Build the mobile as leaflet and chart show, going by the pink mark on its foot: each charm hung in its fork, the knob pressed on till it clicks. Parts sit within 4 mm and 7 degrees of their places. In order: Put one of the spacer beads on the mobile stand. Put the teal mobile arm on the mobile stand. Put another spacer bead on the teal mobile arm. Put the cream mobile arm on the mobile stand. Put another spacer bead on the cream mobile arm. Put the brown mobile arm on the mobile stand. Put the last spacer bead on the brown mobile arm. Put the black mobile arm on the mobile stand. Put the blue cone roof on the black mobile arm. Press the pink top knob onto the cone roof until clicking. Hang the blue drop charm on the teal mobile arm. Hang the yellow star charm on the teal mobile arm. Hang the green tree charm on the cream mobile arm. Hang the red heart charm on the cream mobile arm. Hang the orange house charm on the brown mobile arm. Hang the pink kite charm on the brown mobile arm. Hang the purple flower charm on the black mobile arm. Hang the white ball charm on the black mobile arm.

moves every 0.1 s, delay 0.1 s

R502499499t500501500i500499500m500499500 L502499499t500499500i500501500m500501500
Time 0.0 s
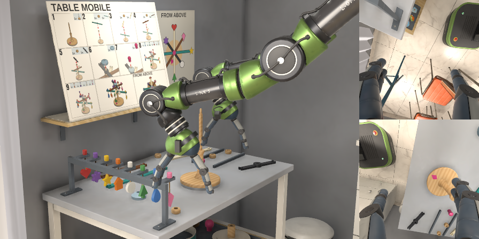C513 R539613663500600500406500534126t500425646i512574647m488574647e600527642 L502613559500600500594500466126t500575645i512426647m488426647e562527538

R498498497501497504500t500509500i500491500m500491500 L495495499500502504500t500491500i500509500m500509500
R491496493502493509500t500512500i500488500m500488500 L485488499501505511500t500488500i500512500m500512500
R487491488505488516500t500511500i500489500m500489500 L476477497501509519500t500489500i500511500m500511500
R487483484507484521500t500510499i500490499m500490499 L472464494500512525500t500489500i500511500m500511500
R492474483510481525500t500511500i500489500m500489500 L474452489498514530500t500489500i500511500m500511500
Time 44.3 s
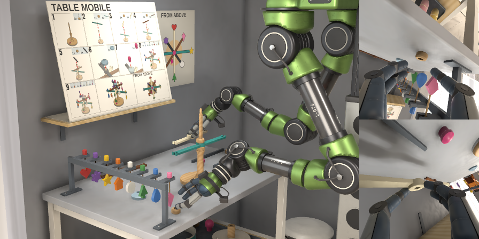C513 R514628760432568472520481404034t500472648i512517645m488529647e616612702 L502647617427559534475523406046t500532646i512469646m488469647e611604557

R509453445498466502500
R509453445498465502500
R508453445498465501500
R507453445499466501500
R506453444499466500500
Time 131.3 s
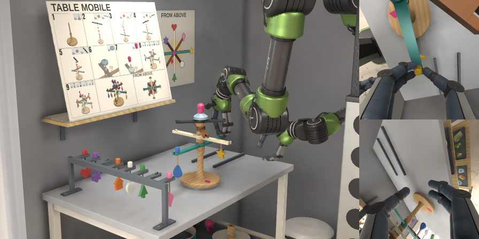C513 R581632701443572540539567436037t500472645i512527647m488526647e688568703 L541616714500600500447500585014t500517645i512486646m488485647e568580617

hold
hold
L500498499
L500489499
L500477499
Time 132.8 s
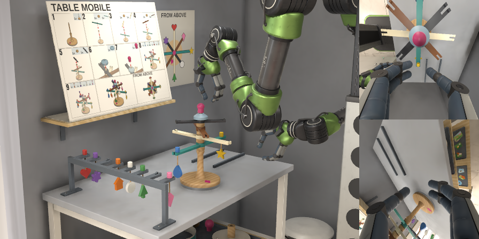C513 R581632701443572540539567436037t500472645i512527647m488526647e688568703 L527577696506599510425498566028t500523645i512478647m488478646e562579619

L460499437501481497500
L459507437501482497500
L459516439500483497500
L459521441500485497500
L459527444499486497500
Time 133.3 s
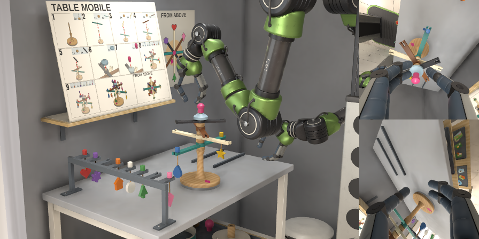C513 R581632700443572540539567436037t500472645i512527647m488526647e688568703 L509576670508599515409501542028t500523645i512478647m488478646e560582607

L458530445499486497500
L458532448500487497500
L457534449500487497500
L457536452500487497500
L457538453500487497500
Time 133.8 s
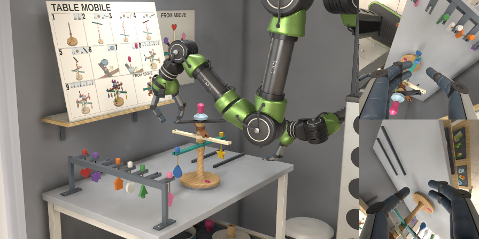C513 R581632700443572540539567436037t500472645i512527647m488526647e688568703 L490589647511598517403507522028t500523645i512478647m488478646e562583598

L458539457501488497500
L461540462501489498500
L471537473501492499500
L483532484501495500500
L493520493
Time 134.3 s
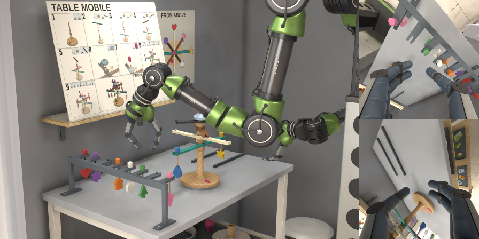C513 R581632700443572541539567436037t500472645i512527647m488526647e688568703 L472606629513597521401512505028t500523645i512478647m488478646e560583595

hold
L500502499
hold
hold
hold
hold
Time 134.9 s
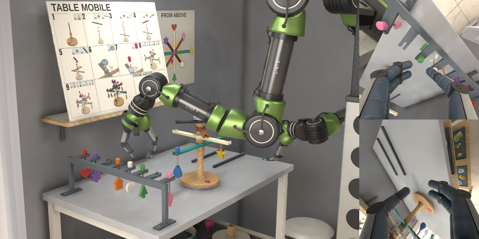C513 R581632700443572541539567436037t500472645i512527647m488526647e688568703 L470612627512597521401511503028t500523645i512478647m488478646e560583595

L501499500
hold
hold
L501500500
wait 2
L502509500499499499500t500499500i500501500m500501500
L502519501t500494498i500504499m500504499
L502524502t500498500i500501500m500501500
L502522501500499500500t500494498i500505499m500504499
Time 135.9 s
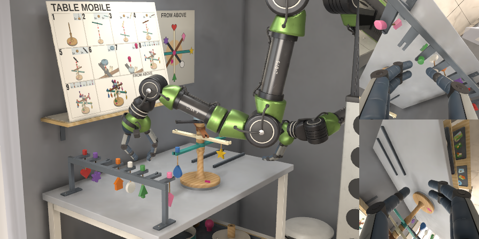C513 R581632700443572541539567436037t500472645i512527647m488526647e688568703 L471615628513597521401512502026t500522645i512479646m488479646e561583595

L501514500t500501500i500501500m500500501
Lt500496499i500504499m500504499
Lt500503502i500499501m500500501
hold
Lt500503501
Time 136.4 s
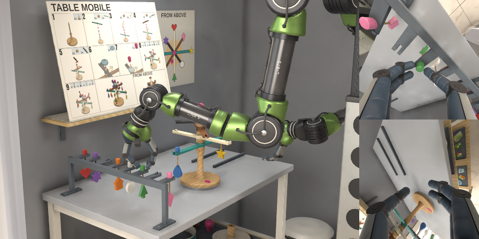C513 R581632700443572541539567436037t500472645i512527647m488526647e688568703 L471621628513597521401512502020t500519645i512482646m488481646e563583594

Lt500494501i500504501
Lt500492499i500509497
Lt500491499i500509497
Lt500490498i500509497
Lt500490497i500509497
Lt500490496i500509496
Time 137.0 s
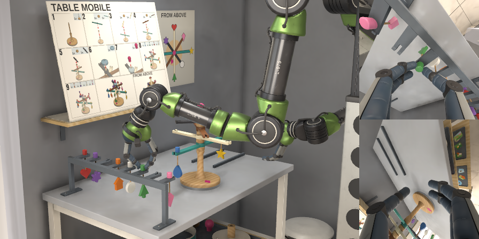C513 R581632700443572541539567436037t500472645i512527647m488526647e688568703 L471621628512597521401512501012t500513646i512486646m488481647e563583594

Li500510496
Lt500492497
hold
hold
L505497503
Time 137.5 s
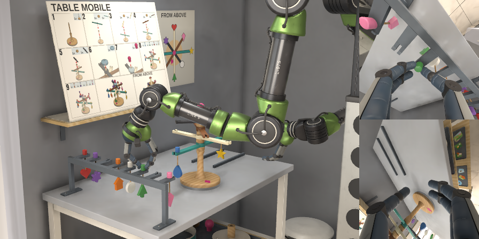C513 R581632700443572541539567436037t500472645i512527647m488526647e688568703 L471621628512597521401512501011t500511645i512486646m488481647e563583594

L508494508
L513494513
L517495517
L528494521
L540491524501499500500
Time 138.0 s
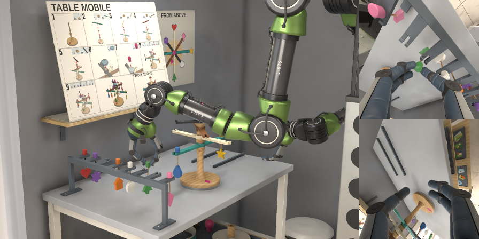C513 R581632700443572541539567436037t500472645i512527647m488526647e688568703 L475619633512597521401512501011t500511645i512486646m488481647e565583594

L555487523501498500500
L566484520500497500500
L573481518500497500500
L575481517500497499500
L575482517
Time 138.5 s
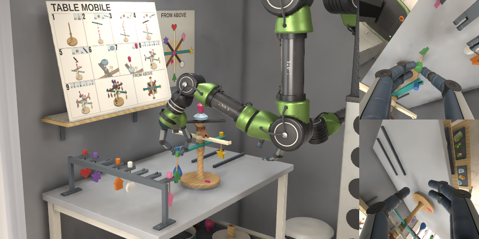C513 R581632700443572541539567436037t500472645i512527647m488526647e688568703 L502613643511597521401511498011t500511645i512486646m488481647e580584588

L573483519500498499500
L572483523500498499500
L570483528
L565483534501499499500
L558485538
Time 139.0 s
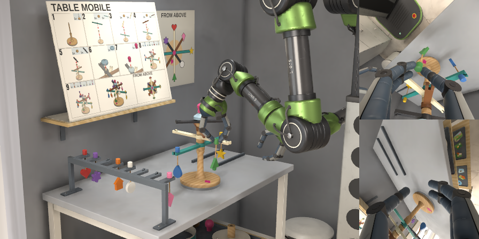C513 R581632700443572541539567436037t500472645i512527647m488526647e688568703 L534605653510597521401511495011t500511645i512486646m488481647e585581573

L540493536
L522502530
L508506519
hold
hold
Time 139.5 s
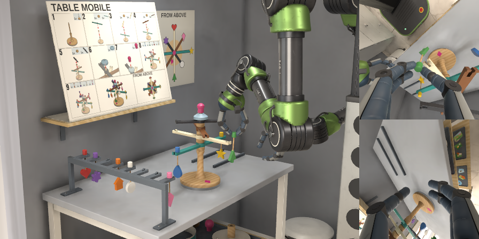C513 R581632701443572540539567436037t500472645i512527647m488526647e688568703 L547604666510597522401512494011t500511645i512486646m488481647e576583578

hold
hold
hold
hold
L498505495500499498500
L496510492499498496500
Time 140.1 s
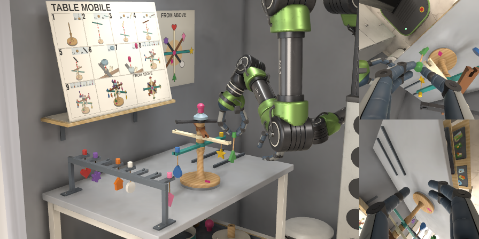C513 R581632700443572541539567436037t500472645i512527647m488526647e688568703 L547604666511597522401513494011t500511645i512486646m488481647e577583578

L494511493499498496500
L494507498499499497500
L494503502
L495501504
L494500505
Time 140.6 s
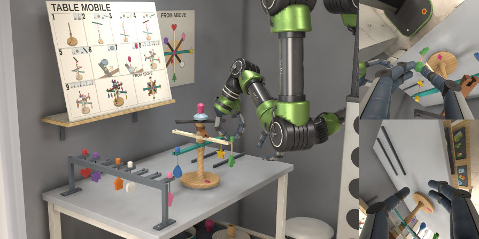C513 R581632700443572541539567436037t500472645i512527647m488526647e688568703 L545607665515597521402517492011t500511645i512486646m488481647e577583578

L493500506
L492500507
L492500507
L494501507
L497501507
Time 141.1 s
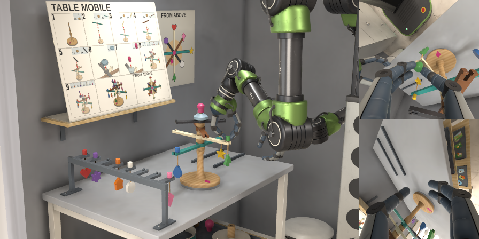C513 R581632700443572541539567436037t500472645i512527647m488526647e688568703 L542607668515597521402517492011t500511645i512486646m488481647e577583582

L499502505
L500503503
hold
hold
L500500499
